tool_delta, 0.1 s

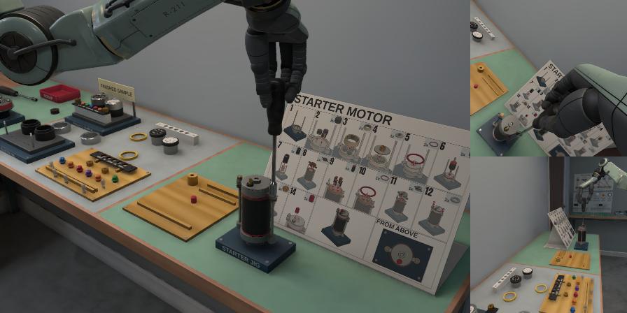R 52 249 772, -1 100 0, 40 0 92, 18, tips 19 47 149, 28 80 152, 6 88 151, -16 63 143. Base. Camera 580, 0 42 91, 100 1 0

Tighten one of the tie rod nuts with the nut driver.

R503505501500500540485t501511496i500497499m500494499r500499500 B500500500
